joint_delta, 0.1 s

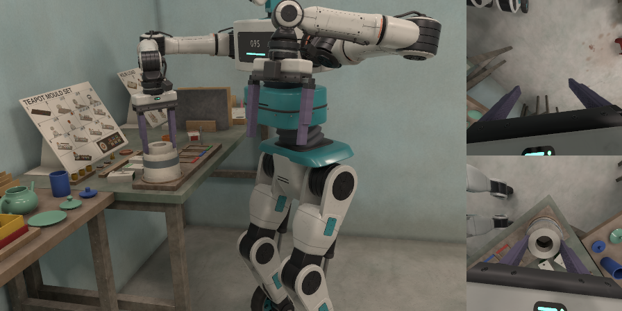R joints 94 25 -97 94 -87 84 -18, 467 -86 118, 0 0 -100, 100 -6 0, 78. L joints 136 83 -120 116 -88 94 -134, 405 421 233, 20 6 -98, -26 97 0, 128. Torso joints 364. Base. Camera 1024 1227 496, -51 -81 -29, -84 55 -6

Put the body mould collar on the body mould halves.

R499500499499500499500516 B500500500
